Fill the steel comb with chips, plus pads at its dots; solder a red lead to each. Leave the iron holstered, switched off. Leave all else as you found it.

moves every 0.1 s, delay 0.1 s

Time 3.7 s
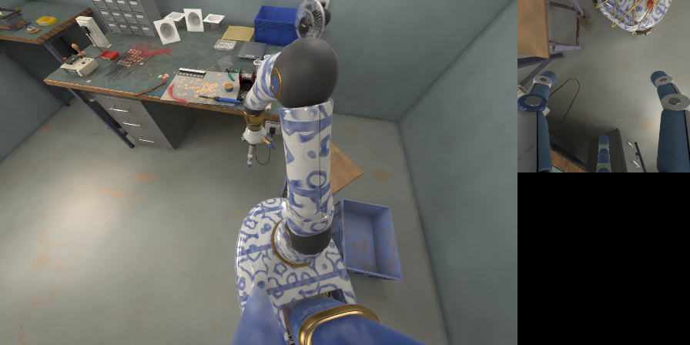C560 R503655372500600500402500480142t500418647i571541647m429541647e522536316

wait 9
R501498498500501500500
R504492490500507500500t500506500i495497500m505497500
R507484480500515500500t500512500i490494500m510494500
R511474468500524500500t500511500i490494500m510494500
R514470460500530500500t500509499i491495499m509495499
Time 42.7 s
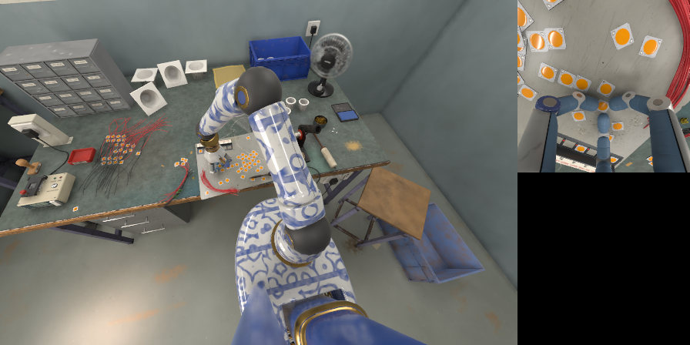C561 R453680357500600500402500479018t500483632i515508632m485508632e499558327

hold
R500497500
R500494500500501500500
R497492502500508500500
R494493505500516500500
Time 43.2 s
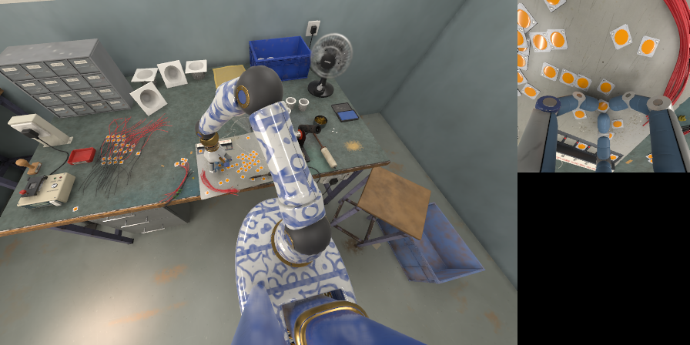C561 R453678357500600500402500481018t500483632i515508633m485508632e500558326

R489494510500526500500
R487495513500533501500
R484497515500536501500
R484498515501536501500
R483499515501536501500
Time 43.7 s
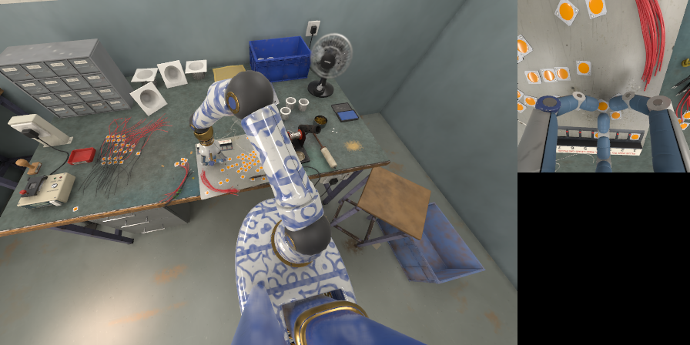C561 R446676363499600500405499533018t500483632i515508633m485508632e495559325

R483500514501537501500
R484501515501537501500
R484502515501537501500
R484503514501536500500
R484505513501535500500
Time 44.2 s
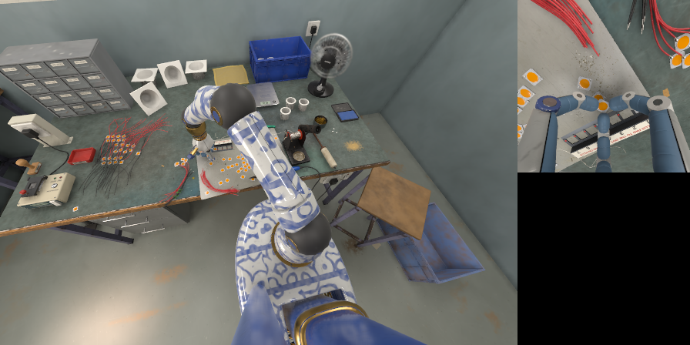C561 R438676371499600502446498584018t500483632i515508633m485508632e486565324

R488506511501530501500
R493506508501523501500
R497504504501513500500
hold
hold
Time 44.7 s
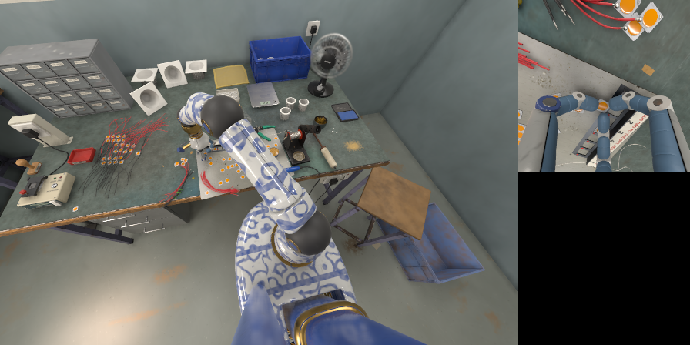C561 R433679375500600503484497599018t500483632i515508633m485508632e479572323

hold
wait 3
R500501500
R500502500
R500502500
hold
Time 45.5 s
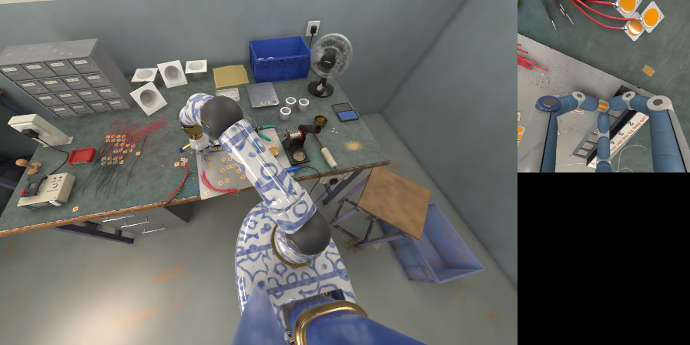C561 R433680375500600504484496599018t500483632i515508632m485508632e479572323

hold
Rt500501500i497499499m502499499
Rt500499500i499500500m501500500
Ri501501500m499501500
Rt500498500i502501500m498501500
hold
